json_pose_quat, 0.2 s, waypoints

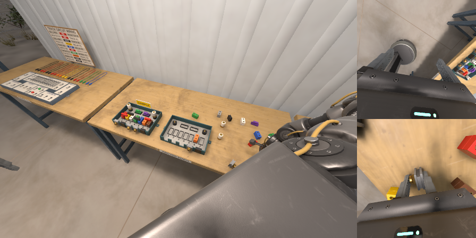R 163 -597 21, 0 0 -100, 56 -83 0, 32. L 430 370 373, 0 0 -100, 84 -54 0, 110. Base. Head -28 49. Camera 119 -38 755, 58 -31 -75, -48 -88 0
{"right": {"position": [0.163, -0.597, 0.021], "rotation": [0.001, -0.957, -0.292, -0.001], "gripper": 0.032}, "left": {"position": [0.430, 0.370, 0.373], "rotation": [0.000, -0.878, -0.479, 0.000], "gripper": 0.110}, "base": [0.000, 0.000, 0.000], "head": [-0.497, 0.851]}

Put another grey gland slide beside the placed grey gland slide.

{"right": {"position": [0.163, -0.596, 0.032], "gripper": 0.000}}
